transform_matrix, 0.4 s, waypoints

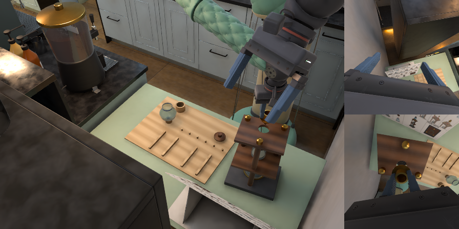R 774 238 385, 0 -1 -100, 57 -82 0, 29. L 1131 299 772, 56 -20 -81, -40 -91 -5, 110. Camera 1533 450 1164, -53 -46 -72, -60 80 -7
right matrix: 0.825 0.566 -0.002 0.774 0.566 -0.825 -0.006 0.238 -0.006 0.004 -1.000 0.385; gripper: 0.029
left matrix: 0.727 -0.402 0.557 1.131 -0.355 -0.914 -0.197 0.299 0.588 -0.055 -0.807 0.772; gripper: 0.110

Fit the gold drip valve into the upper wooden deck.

right matrix: 0.820 0.572 0.002 0.773 0.572 -0.820 0.001 0.237 0.003 0.000 -1.000 0.380; gripper: 0.000
left matrix: 0.727 -0.402 0.557 1.131 -0.356 -0.914 -0.195 0.298 0.588 -0.056 -0.807 0.773
